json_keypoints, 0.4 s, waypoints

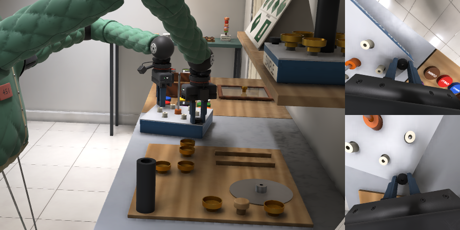R 713 224 64, 0 0 -100, 91 42 0, 26. L 571 430 64, 0 0 -100, -37 93 0, 27. Base. Camera 712 -1442 547, -5 96 -27, 100 6 3
{"right": {"points": [712.7, 224.2, 184.0, 691.6, 214.8, 64.0, 733.8, 234.0, 64.0]}, "left": {"points": [570.9, 429.7, 184.0, 562.2, 451.4, 64.0, 579.5, 408.0, 64.0]}, "base": [0.0, 0.0, 0.000]}

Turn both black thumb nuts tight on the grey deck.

{"right": {"points": [712.9, 224.8, 181.4, 695.7, 223.6, 61.4, 729.8, 226.7, 61.4]}, "left": {"points": [570.9, 428.6, 182.2, 564.8, 444.2, 62.2, 576.6, 412.6, 62.2]}}
